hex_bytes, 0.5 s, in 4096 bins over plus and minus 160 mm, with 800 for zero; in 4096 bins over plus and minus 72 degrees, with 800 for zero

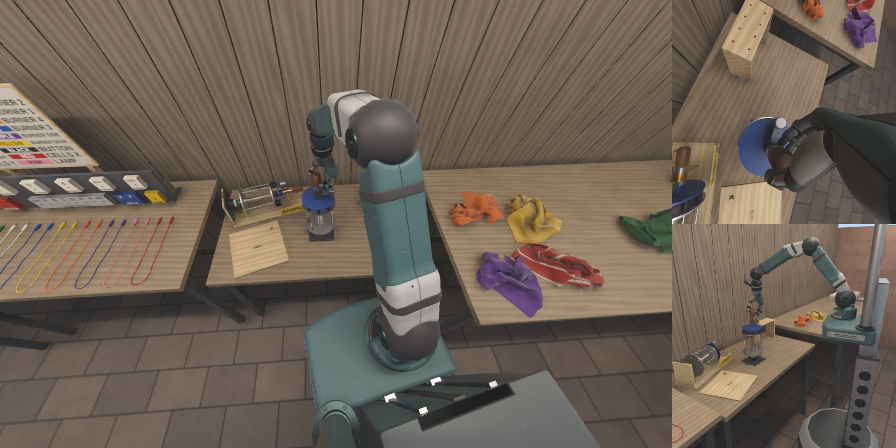R -70 576 616, -57 80 20, 75 60 -26, 37, tips 15 21 124, 21 73 125, 3 73 125. Camera 926, 0 82 58, 100 0 0

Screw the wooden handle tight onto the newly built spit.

7EB80C8007FBA26ADCC40800800800800800800800800800
